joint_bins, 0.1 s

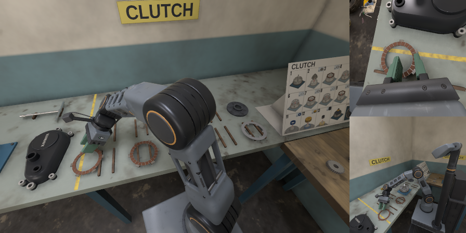R joints -25 18 107 56 56 75, 425 315 48, -11 71 -70, 99 13 -3, 30. Torso joints 292. Base. Head -23 46. Camera 14 135 521, 64 -28 -72, -39 -92 0

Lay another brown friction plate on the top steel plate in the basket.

126 130 124 130 127 129 80 128 128 128 128 128 128
